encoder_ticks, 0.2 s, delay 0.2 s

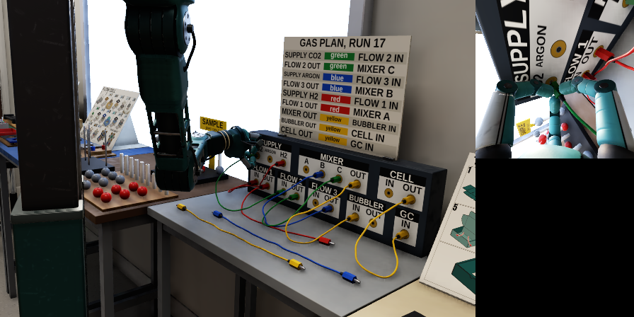R joints -66 19 80 88 46 107, 454 483 137, 71 50 -49, -61 10 -78, 13, tips 0 -11 133, 14 8 136, -14 8 136. Torso joints 725. Base. Camera -50 -882 456, 31 93 -22, 95 -31 3
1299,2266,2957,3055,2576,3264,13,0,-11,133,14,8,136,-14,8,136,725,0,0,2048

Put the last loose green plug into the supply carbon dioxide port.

1297,2256,2900,2840,2533,3323,28,0,-22,136,19,11,136,-19,11,136,725,0,0,2048
